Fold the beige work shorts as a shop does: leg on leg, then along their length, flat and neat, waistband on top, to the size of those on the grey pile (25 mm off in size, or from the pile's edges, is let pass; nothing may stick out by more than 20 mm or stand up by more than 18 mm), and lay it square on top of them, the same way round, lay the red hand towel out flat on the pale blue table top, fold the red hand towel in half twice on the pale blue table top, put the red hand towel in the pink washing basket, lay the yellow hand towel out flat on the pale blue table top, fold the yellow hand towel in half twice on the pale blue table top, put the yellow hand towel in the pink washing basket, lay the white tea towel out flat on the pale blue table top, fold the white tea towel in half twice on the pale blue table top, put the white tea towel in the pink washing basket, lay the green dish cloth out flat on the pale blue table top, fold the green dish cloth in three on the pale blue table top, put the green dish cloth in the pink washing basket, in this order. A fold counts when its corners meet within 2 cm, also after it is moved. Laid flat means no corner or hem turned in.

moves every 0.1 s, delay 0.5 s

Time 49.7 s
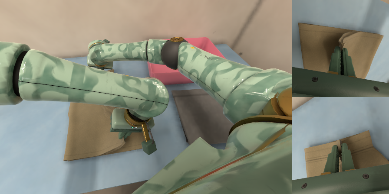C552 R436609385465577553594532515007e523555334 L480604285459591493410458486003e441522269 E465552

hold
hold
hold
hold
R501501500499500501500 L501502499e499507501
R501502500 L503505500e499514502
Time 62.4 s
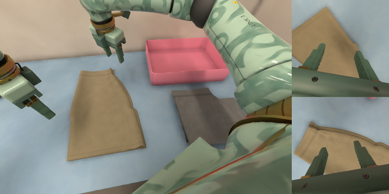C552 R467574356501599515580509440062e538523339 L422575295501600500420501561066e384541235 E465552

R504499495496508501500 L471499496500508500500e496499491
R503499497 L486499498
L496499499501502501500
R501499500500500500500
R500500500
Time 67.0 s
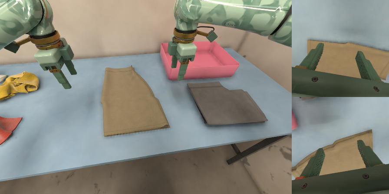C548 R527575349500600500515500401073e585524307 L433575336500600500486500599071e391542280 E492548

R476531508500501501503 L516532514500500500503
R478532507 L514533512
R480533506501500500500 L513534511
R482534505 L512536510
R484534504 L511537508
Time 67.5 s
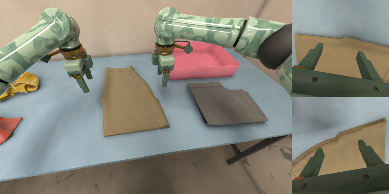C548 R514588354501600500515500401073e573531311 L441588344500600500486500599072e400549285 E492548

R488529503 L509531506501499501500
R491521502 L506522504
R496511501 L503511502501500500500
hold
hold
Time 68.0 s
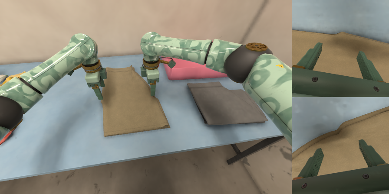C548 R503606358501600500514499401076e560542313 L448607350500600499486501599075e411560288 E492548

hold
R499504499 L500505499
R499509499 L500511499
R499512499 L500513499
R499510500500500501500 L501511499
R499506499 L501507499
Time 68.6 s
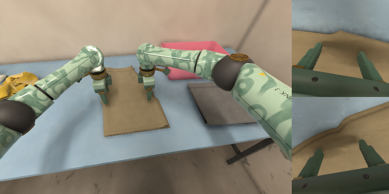C548 R500614359500600500514500401076e554548313 L450615352500600500486500599075e415565288 E492548

hold
hold
hold
R501500500 L500500500
R500502500 L499502500
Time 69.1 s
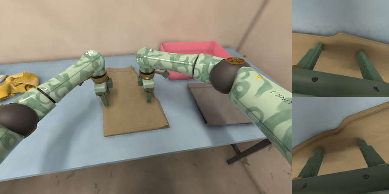C548 R500619359500600500514500401076e554551312 L451620352500600500486500599075e416568287 E492548

R500503499 L500503499
R500503499500500500497 L500504499
R500504499 L500504499
R500504499 L500504499
R500504499 L500504499
hold
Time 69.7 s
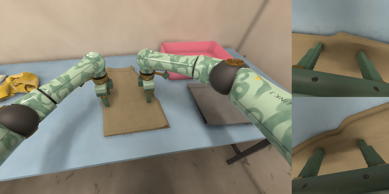C548 R500620359499600500514500401076e553552312 L450621352500600500486500599075e417568287 E492548

hold
hold
R500504499500500500496 L500504499499500500495
hold
hold
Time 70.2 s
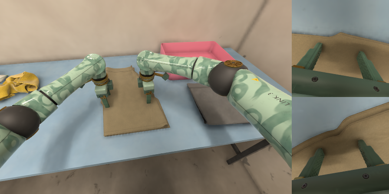C548 R499621359499600500514501401073e553552312 L450622352500600501486499599075e417568287 E492548

hold
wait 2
R500503500
hold
R500504500500500499495 L500503499499500500494
hold
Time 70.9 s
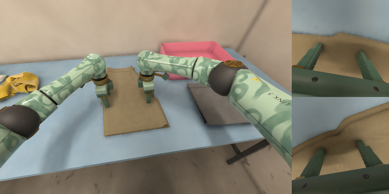C548 R499621359499600501514501401070e553552312 L450622352500600501486499599071e417568288 E492548

L500504500
hold
R501504500499500500494 L500504499499500500495
hold
R501504499500500500500
hold
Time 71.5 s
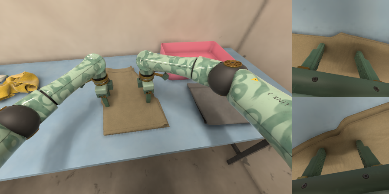C548 R499621359500600501514501401065e553552312 L450622352500600501486499599065e417568288 E492548

R501504500500500500495 L499504499500500500494
hold
L499504499499500500500
hold
R501504500500500499494 L500504499499500500495
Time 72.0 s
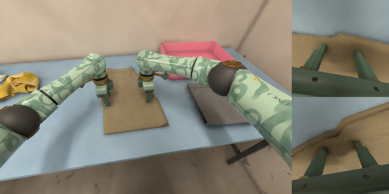C548 R499621359499600500514501401059e553552312 L451622352500600501486499599060e417568288 E492548

hold
hold
hold
R500504499499500500495 L499504499499500500494
hold
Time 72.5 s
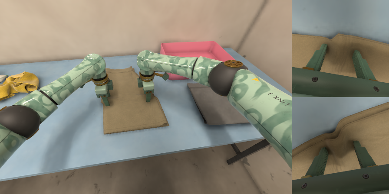C548 R499621359499600500514501401050e553552312 L450622352500600501486499599050e417568288 E492548

hold
hold
R501504500500500500494 L499504500500500500495
hold
L500505499
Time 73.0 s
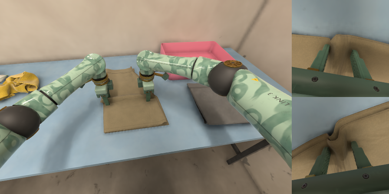C548 R499621359499600500514500401045e553552312 L450622352500600501486500599045e417568287 E492548

hold
R501505500500500499495 L499504499499500501494
hold
R501504500 L500504499499500500500
hold
R501504500500500500494 L499504500499500500495
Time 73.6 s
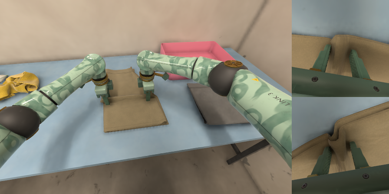C548 R499621359499600500514500401040e553552312 L451622352500600501486499599040e417569287 E492548

hold
hold
hold
R501504499500500499494 L499504499500500500494
hold
R501505500
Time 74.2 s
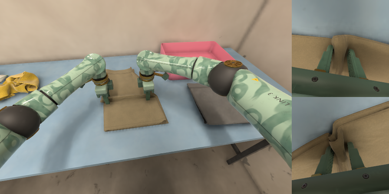C548 R499621359499600501514501401030e553552312 L450622352500600500486500599030e417568288 E492548

hold
R501504500499500500494 L500505499499500500495
hold
hold
hold
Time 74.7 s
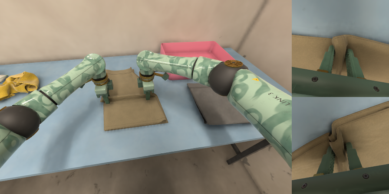C548 R499621359499600501514501401025e553552312 L450622352500600501486499599025e417568287 E492548

R500505500500500499494 L499504499499500500494
hold
R501504500
L500504500500500501500
R501504500500500500494 L500504500500500501494
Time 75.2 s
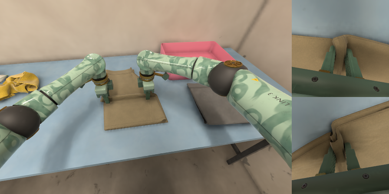C548 R499621359499600500514500401020e553553312 L450622352500600501486499599021e417568288 E492548

hold
hold
hold
R500505500500501500493 L499504500499500500493
hold
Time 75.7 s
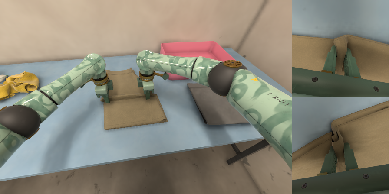C548 R499621359500600500514500401014e553552312 L451622352500600501486499599014e417568288 E492548

R501504500500500500494 L499505500500500500494
R501504500500500499494 L499505500500500500494
R501505500500500499494 L499504500500500500494
hold
hold
R500504500
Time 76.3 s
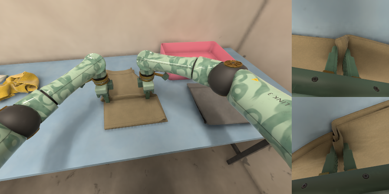C548 R499621359499600500514500401012e553552312 L451622352500600500486500599012e417568288 E492548

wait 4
R501499501 L499499500
R501492501 L499492500499500501500
R501483500 L499483500
R501475499 L500475499
R501472500 L500472499
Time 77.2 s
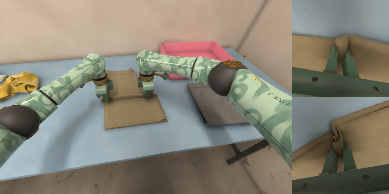C548 R499621359500600500514500401012e553552312 L451622352500600501486499599012e417568288 E492548

R500473500 L500472500
R500473500501500500500 L500473500501500500500
R500472500503500500500 L500472500502500500500
R500472500503500500500 L500472499503500501500
R501472500503500501500 L500472499503500501500
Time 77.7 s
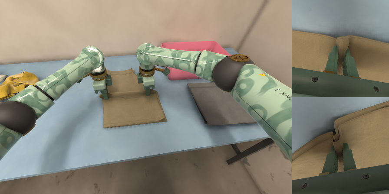C548 R500613359500600500514500401012e555549313 L450614352500600500486500599012e416565288 E492548

R501473500503500501500 L500472499503500500500
R500473499503500500500 L501472499503500500500
R500472499503500500500 L500472499503500501500
R500472499503500500500 L500472499503500501500
R501472499503500501500 L501472499503501500500
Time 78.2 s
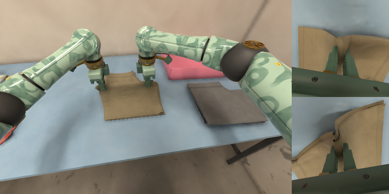C548 R500597359499600505514505401012e558539313 L450598352499600504486496599012e412556289 E492548

R500472498503500501500e504481498 L501473499503501500500
R500473498503500500500 L500472499504500501500
R501473499503500500500 L500472499504500501500
R501472499504500500500 L500472498504500500500
R500472499506500501500 L501472498505500500500
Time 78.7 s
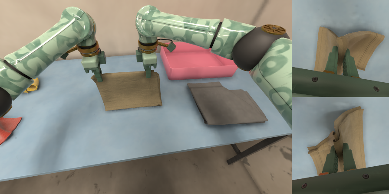C548 R500584359498600510514510402012e560533313 L451585352498600509486491599012e410550290 E492548

R500472499506500501500 L500472499506500501500
R500472498506500501500 L500472499506500501500
R501472498506501501500 L500472498506500501500
R500471498506500500500 L500471498506500501500e498488498
R500472498506500500500 L501471498506500501500
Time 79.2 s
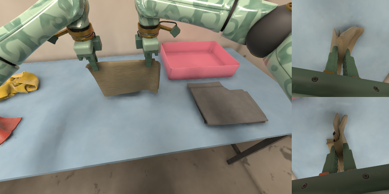C548 R500569358498599517514517402012e562523311 L451570351497599516486484598012e408541290 E492548

R500473498506500501500 L501473498506500501500
R501478498505500501500 L500478498505500501500
R501483498503500501500 L501484498504500501500
R500491499502500500500 L500491498
hold
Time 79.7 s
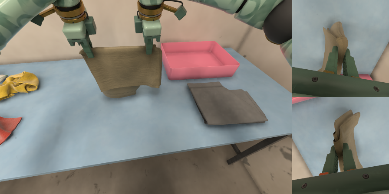C548 R500554358496596528514528405011e565515309 L451556351496596527487473595012e406533289 E492548

hold
R500499499
hold
hold
hold
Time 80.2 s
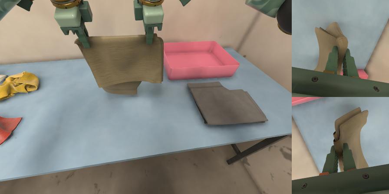C548 R500546357495594534513534407011e566510307 L451547350494594533487466593012e406528288 E492548

hold
hold
hold
hold
hold
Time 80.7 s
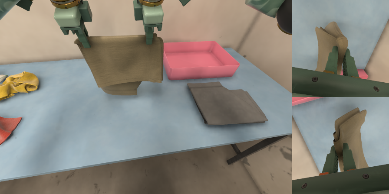C548 R500546357495594534513534407011e566510307 L451547350495594533487466593012e406528288 E492548

hold
hold
hold
hold
hold
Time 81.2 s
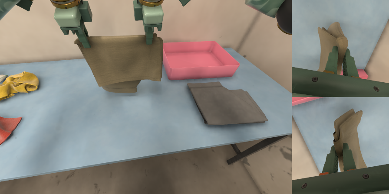C548 R500546357495594534513534407011e566510307 L451548350495594533487466593012e406528288 E492548

hold
hold
hold
hold
hold
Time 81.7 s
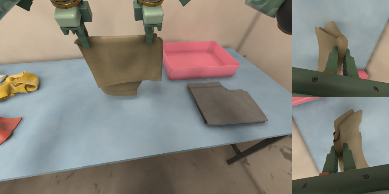C548 R500546357495594534513534407011e566510307 L451548350495594533487466593012e406528288 E492548

hold
hold
hold
hold
hold
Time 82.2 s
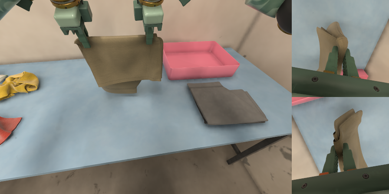C548 R500546357495594534513534407011e566510307 L451548350495594533487466593012e406528288 E492548

hold
hold
hold
hold
hold
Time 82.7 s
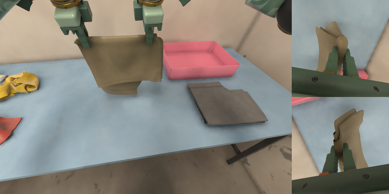C548 R500546357495594534513534407011e566510307 L451548350495594533487466593012e406528288 E492548

hold
hold
hold
hold
hold
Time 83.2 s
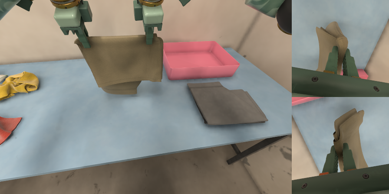C548 R500546357495594534513534407011e566510307 L451548350495594533487466593012e406528288 E492548

hold
hold
hold
hold
hold
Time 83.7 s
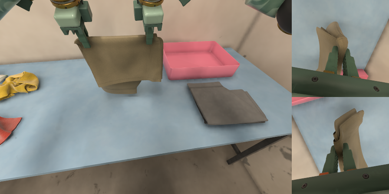C548 R500546357495594534513534407011e566510307 L451548350495594533487466593012e406528288 E492548

hold
hold
hold
hold
R499500505501500500500 L500499505502500500500
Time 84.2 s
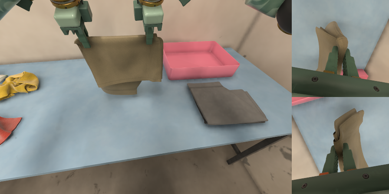C548 R500546357495594534513534407011e566510307 L451548350495594533487466593012e406528288 E492548

R498501511502500500500 L499500512503500500500
R497503518504500501500 L497504519504500500500
R497505523506500501500 L496506522505500501500
R497507523506500501500 L496507522507500501500
R497509520506500501500 L497509520507500501500
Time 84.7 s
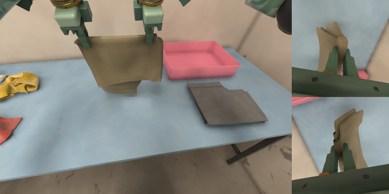C548 R500546358495594534513535407011e565511308 L451547351495594534487466593012e406528288 E492548

R497510517506500501500 L497510518507500501500
R498512514506500501500 L498511515506500501500
R498514512505500501500 L498514512505500500500
R499517510504500500500 L498517510504500500500e501519500
R499520509504500500500 L498520509504500501500
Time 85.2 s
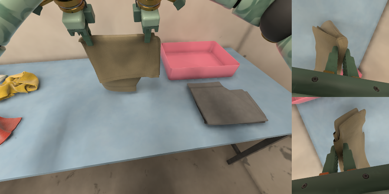C548 R498550369494591542513542410011e562516310 L449551362494590542487457590012e410535290 E492548

R499522507504500501500 L499522507504500501500
R500522504504500501500 L499522504504500501500
R500522501 L500522501503500500500
R500523497502500500500 L500523498503500500500
R500523495503500500500e508508500 L500524496
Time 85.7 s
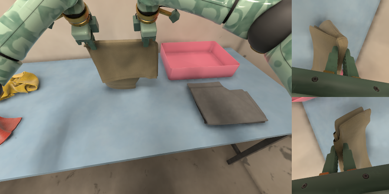C548 R497559376493587549512550414011e562522311 L448560369493587550488450586012e411544291 E492548

R501523493 L501524493502500501500
R502522491502500501500 L502522491502500501500
R501519490502499501500 L502519490502500500500
R502515489502500500500 L501516490502500500500
R502511486502500500500 L502511487
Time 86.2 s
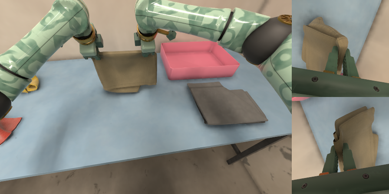C548 R497570377493584553512554417011e563528312 L448571370493584554488445583012e409551289 E492548

R502508483 L502508483501500501500
R503505480501500500500 L503505479501500500500
R504504477501500500500 L503505477502500500500
R503503475502500500500 L503504476
R504504475 L504505476501499501500
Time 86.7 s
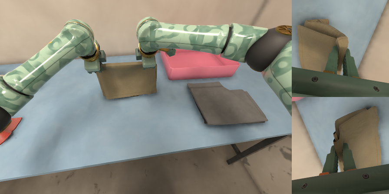C548 R498581372492582557511557419011e568533312 L449582366493582557489442581012e405559285 E492548

R503506477501500500500 L504506477501500501500
R503507479501500501500 L503508478501500500500
R502508480502500501500 L502509480501500500500
R503510480 L503510481502500500500
R503511480502500500500 L503511481502500501500
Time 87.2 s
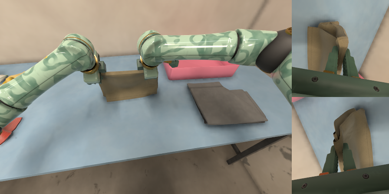C548 R499584361491580559512560421011e573533312 L450585355492580559489440579012e400564281 E492548

R503511481 L503511481
R503512481502500500500 L503513481501500500500
R502513482 L503513482502500500500
R502511485501500500500 L502511486
R501507489 L501508490
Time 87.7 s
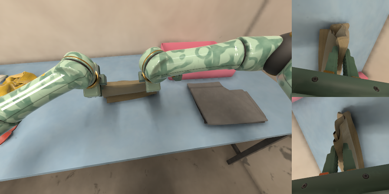C548 R501589350491579561511562422011e577535311 L452590343492578562489438577012e395567277 E492548

R501503494 L501505494
R500501498 L500501498
hold
hold
hold
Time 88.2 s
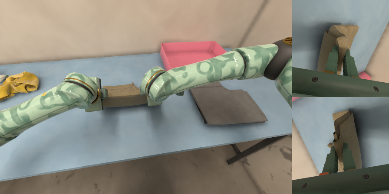C548 R502595341491577563511564424011e578538311 L453596335492577564489436576012e393572272 E492548

hold
R501502496501500500500 L500502496501500501500
R501505492 L501505492
R502509487501500500500e498502501 L502509487
R502511483502500500500 L502512483501500500500
R502512482 L502513482502500501500
R502512482 L502513482
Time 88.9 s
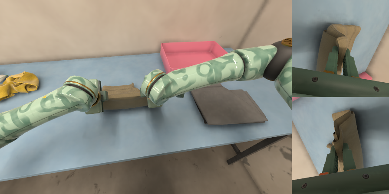C548 R502596341491577563511564424011e577538311 L453597334492577564489436576012e393573271 E492548

R503513482501501501500 L502513481501499501500
R503512482 L502513481
R502512481501500500500 L502512482501500500500
R502512481501500500500 L503512482501500500500
R502512481502500500500 L503512481501500501500
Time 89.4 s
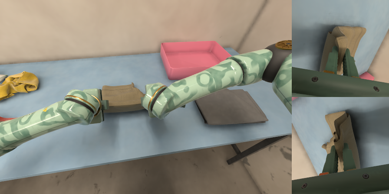C548 R503601333491575565511566425011e576541311 L454603326491575565490434574012e392577268 E492548

R503511481 L503512481501500501500
R502511480 L503512481501500500500
R502511481501500500500 L502511482501500500500
R502509485 L502509485
R502506489 L502507488
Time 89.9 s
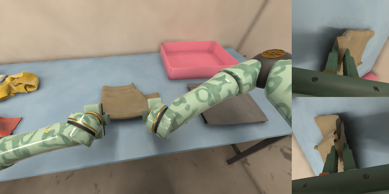C548 R504608324491574566510567426011e574546311 L455609317490574566489433573012e391581264 E492548

R501503493
hold
L500499499501500500500
R500499500500500501500
hold
